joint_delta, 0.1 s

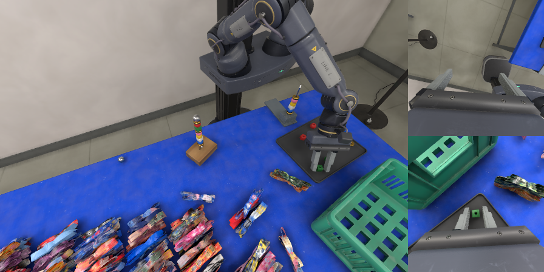R joints -7 55 0 85 -71 40 -85, 629 -204 23, 40 -30 -86, -59 -81 0, 29. L joints 11 7 -3 79 -19 90 -14, 406 400 323, 0 0 -100, 0 -100 0, 110. Torso joints 536. Base. Camera 698 -641 607, -54 25 -80, 51 86 -8

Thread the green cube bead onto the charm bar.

R499500500500501501500483 B500500500
